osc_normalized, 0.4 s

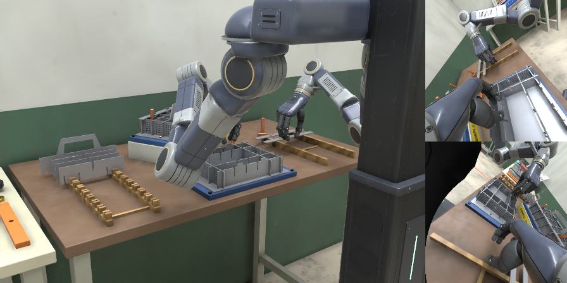R 457 -273 76, -1 0 -100, 1 100 0, 32, tips 15 23 125, 23 70 125, 6 70 125, -10 40 67, -22 39 60. L 446 1 116, -2 -6 -100, -20 98 -6, 19, tips 15 -30 125, 23 -64 125, 7 -63 125, -10 -41 64, -21 -37 60. Base. Camera -590 766 505, 79 -54 -30, -56 -83 0

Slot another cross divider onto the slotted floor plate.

[-0.001, 0.002, 0.001, 0.000, 0.000, 0.000, 0.33, 0.000, 0.000, 0.000, 0.000, 0.000, 0.000, 0.000, 0.000, 0.000, 0.000, 0.000, 0.000, 0.000, 0.000, 0.000, 0.198, 0.474, -0.010, 0.027, 0.004, 0.453, 0.60, 0.000, 0.000, 0.000, 0.000, 0.007, 0.000, 0.000, 0.000, 0.000, 0.002, 0.000, 0.009, -0.003, -0.006, 0.004, 0.000, 0.000, 0.000]
